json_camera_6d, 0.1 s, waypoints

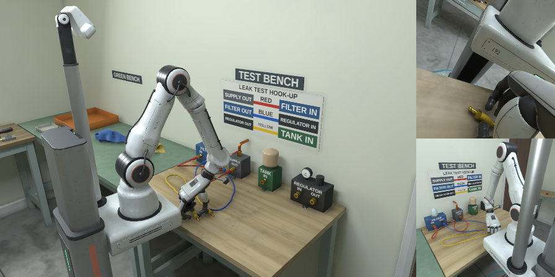R -62 352 1507, 4 93 37, -93 17 -33, 13, tips 24 42 154, 25 90 155, 9 62 105, -14 57 94, -31 55 84. Base. Camera 874, -3 -93 -37
{"arm": {"position": [-0.062, 0.352, 1.507], "rotation": [0.364, 0.328, -0.872, -0.930, 0.166, -0.326], "gripper": 0.013, "thumb": [0.024, 0.042, 0.154], "index": [0.025, 0.090, 0.155], "middle": [0.009, 0.062, 0.105], "ring": [-0.014, 0.057, 0.094], "little": [-0.031, 0.055, 0.084]}, "base": [0.000, 0.000, 0.000]}

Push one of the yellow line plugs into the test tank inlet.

{"arm": {"position": [-0.061, 0.353, 1.508], "rotation": [0.379, 0.328, -0.865, -0.924, 0.178, -0.337], "gripper": 0.013, "thumb": [0.024, 0.043, 0.154], "index": [0.024, 0.092, 0.157], "middle": [0.009, 0.062, 0.104], "ring": [-0.014, 0.057, 0.093], "little": [-0.030, 0.055, 0.084]}, "base": [0.000, 0.000, 0.000]}
